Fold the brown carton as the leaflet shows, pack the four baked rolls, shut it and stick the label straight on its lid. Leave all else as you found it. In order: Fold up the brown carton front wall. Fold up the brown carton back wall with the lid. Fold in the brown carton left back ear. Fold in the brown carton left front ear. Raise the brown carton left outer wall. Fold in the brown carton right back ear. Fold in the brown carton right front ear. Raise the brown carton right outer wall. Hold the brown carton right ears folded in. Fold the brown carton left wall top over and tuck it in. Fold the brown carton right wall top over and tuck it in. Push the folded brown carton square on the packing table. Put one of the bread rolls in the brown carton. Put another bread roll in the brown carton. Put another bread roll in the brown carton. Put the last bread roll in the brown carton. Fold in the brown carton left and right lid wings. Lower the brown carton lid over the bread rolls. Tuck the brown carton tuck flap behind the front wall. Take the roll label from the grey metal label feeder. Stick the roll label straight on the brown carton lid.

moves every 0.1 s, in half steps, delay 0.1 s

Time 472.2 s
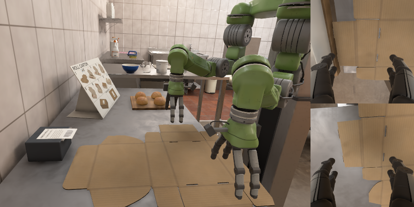C519 R524584456500600500511500401126t518426647i518574647m482574647r482426647e582537506 L554585357500600500489500599126t518574647i518426647m482426647r482574647e604543413

R502498501 L502498501
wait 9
R502494504 L502492504
R502480504e500482500 L502478504e500482500
R503464503e498466499 L502462501e498466499
R502452501e498456499 L502452501e498456499
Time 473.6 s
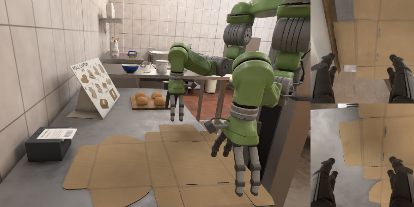C519 R524583456500600500511500401126t518426647i518574647m482574647r482426647e582536506 L554583358500600500489500599126t518574647i518426647m482426647r482574647e604541413

R502452501e498456499 L503452503e498456499
R502458501e498458499 L502460501e500460500
R502474501e500470500 L502474501e500472500
hold
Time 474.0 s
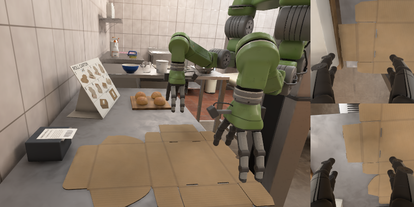C519 R524572456500600500511500401126t518426647i518574647m482574647r482426647e582526506 L554572357500600500489500599126t518574647i518426647m482426647r482574647e604532413

hold
hold
hold
hold
R485498518497500503500t500505500i500495500m500495500r500505500 L480496509499532502500t500495500i500505500m500505500r500495500
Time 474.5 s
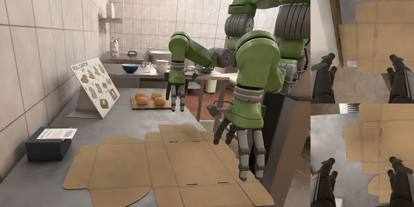C519 R524572456500600500511500401126t518426647i518574647m482574647r482426647e582525506 L554572357500600500489500599126t518574647i518426647m482426647r482574647e604531413

R466496534498500506500t500510500i500490500m500490500r500510500 L456492513495564503500t500489500i500511500m500511500r500489500
R457498540498500506500t500511500i500489500m500489500r500511500 L446492515495576503500t500488500i500512500m500512500r500488500
R457498540498500506500t500510500i500489500m500489500r500511500 L446492515495576503500t500490500i500511500m500511500r500489500
R457502540499500507500t500507500i500489500m500489500r500511500 L447496513495576503500t500493500i500511500m500511500r500489500
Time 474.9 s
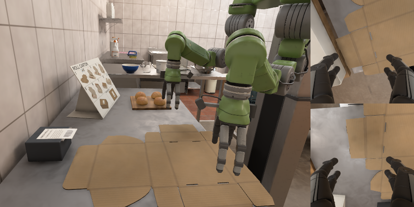C519 R518572461497600499511499401113t518436647i518564647m482564647r482436647e580526508 L546571359498600498527502596112t518564647i518436647m482436647r482564647e600532412

R460506539499500507500t500506500i500489500m500489500r500511500 L449498515495576503500t500495500i500511500m500511500r500489500
R461510538499500507500t500505500i500489500m500489500r500511500 L450504513493576502500t500495500i500511500m500511500r500489500
R461514538499500507500t500506499i500489499m500489499r500511499 L449508515492576504500t500494500i500511500m500511500r500489500
R461516538498500506500t500507500i500489495m500489495r500511495 L449512515490574502500t500493500i500511500m500511500r500489500
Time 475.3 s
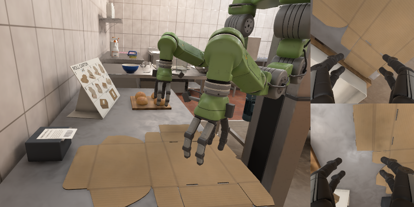C519 R509573469493600498511499401091t518444647i518551647m482551647r482449647e578527510 L535571362495600496574507566091t518556647i518449647m482449647r482551647e594535410

R461518538498500506500t500508500i500488490m500488490r500511490 L450512513490576502500t500492500i500511500m500511500r500489500
R462518536499500507500t500509498i500487485m500487485r500513485 L450512513489576501500t500491500i500512500m500512500r500488500
R462518536501500508500t500509494i500489488m500489488r500511488 L452514515489574501500t500491500i500512500m500512500r500488500
R462518536499502507500t500509491i500490493m500490493r500510493 L452514515487576500500t500491500i500512500m500512500r500488500
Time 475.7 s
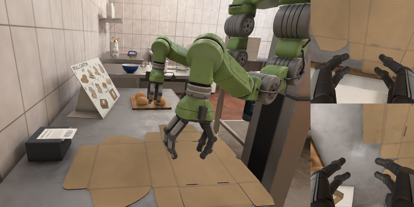C519 R501577476489599497511498401069t518452647i518537640m482537640r482462640e575530513 L525574364491599493597510523071t518548647i518460647m482460647r482540647e588540410

R462518536499502507500t500509489i500497498m500497498r500503498 L452512515487576500500t500490500i500513500m500513500r500487500
R461518538499500507500t500511490i500496500m500496500r500504500 L449512515484576500500t500488500i500513500m500513500r500487500
R462522536499500507500t500509493i500498500m500498500e485502509 L449516515484576500500t500488500i500512500m500512500r500488500e485508503
R465526533501500508500t500508496r500502500 L452520515483574499500t500487500i500506500m500506500r500494500
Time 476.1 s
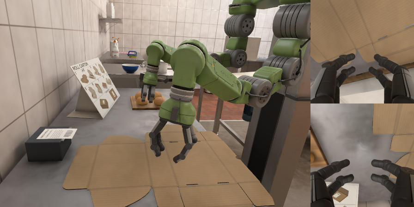C519 R491582485484599497510498401044t518467634i518527631m482527631r482473631e572532515 L512578367486599490591508460041t518534647i518477647m482477647r482523647e583543410

R466530532t500500501i500492497m500492497r500508497 L452524515481574498500t500487500i500505500m500505500r500495500
R468532533501502506500t500502500i500499500m500499500r500501500 L453528513481574498500t500497499i500506498m500506498r500494498
R466530532501502508500i500501500m500501500r500499500 L453532513481574498500t500489495i500519492m500519492r500481492
R467532530 L452534515480574499500t500495500i500501500m500501500r500499500
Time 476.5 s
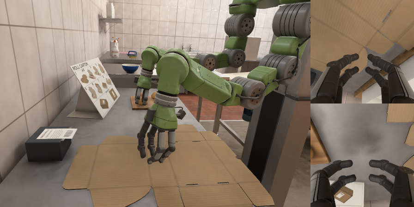C519 R483588491480598497510499400033t518472632i518522629m482522629r482478629e569533517 L501584369482597486556499417018t518519647i518485647m482485647r482515647e578545411

R470530530501500506500 L456530513480570499500t500490497i500510496m500510496r500490496
R482518519 L474518507487544500500t500504502i500491504m500492503r500508503
R496506507500502503500 L493504505494516501500t500500501i500497501m500498501r500502501
L503498503t500503502i500491503m500493502r500507502
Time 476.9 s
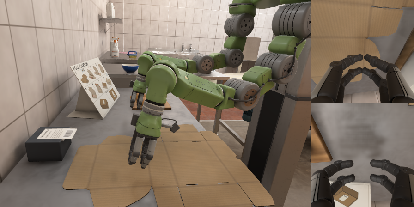C519 R477594497477597498510500400034t518474631i518525630m482525630r482475630e566535519 L492590371477596484515487402001t518511644i518494644m482493644r482507644e575546412

Lm500496501r500504501
hold
hold
R502498501
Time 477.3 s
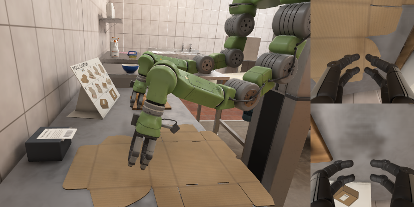C519 R477594497476597498509500400035t518474631i518525630m482525630r482475630e566536519 L491590371476596483513486402013t518515646i518486646m482486646r482514646e576546412

L503498503
R503498503
hold
Le491506498
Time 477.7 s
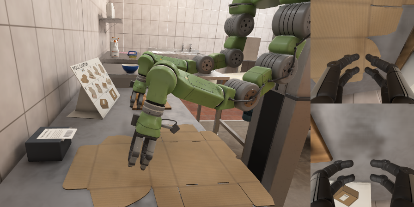C519 R476594497476597498509500400035t518474631i518525630m482525630r482475630e566536519 L491590371476596483513486402013t518515646i518485646m482486646r482514646e576547412

hold
B498503500
B491512501
B482525502
